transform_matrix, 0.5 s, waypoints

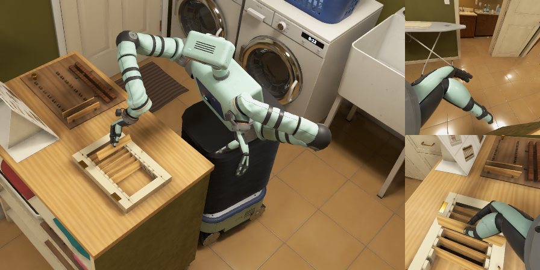R 611 14 98, 52 50 -69, 12 -85 -52, 0, tips 13 32 104, 14 47 105, 5 37 56. L 370 399 255, 72 2 -69, 26 -93 25, 81, tips 13 10 103, 18 -89 104, 3 -89 105. Base. Camera 1101 1128 1505, -43 -52 -74, -83 55 10
right matrix: 0.847 0.117 0.518 0.611 -0.188 -0.846 0.498 0.014 0.497 -0.520 -0.695 0.098; gripper: 0.000; thumb: 0.013 0.032 0.104; index: 0.014 0.047 0.105; middle: 0.005 0.037 0.056
left matrix: 0.639 0.262 0.723 0.370 0.362 -0.932 0.019 0.399 0.679 0.250 -0.691 0.255; gripper: 0.081; thumb: 0.013 0.010 0.103; index: 0.018 -0.089 0.104; middle: 0.003 -0.089 0.105
base: 0.000 0.000 0.000

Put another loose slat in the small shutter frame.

right matrix: 0.859 0.108 0.500 0.605 -0.231 -0.790 0.568 0.093 0.456 -0.603 -0.654 0.068; thumb: 0.014 0.038 0.103; index: 0.015 0.041 0.103
left matrix: 0.639 0.262 0.723 0.370 0.362 -0.932 0.017 0.399 0.679 0.251 -0.691 0.255
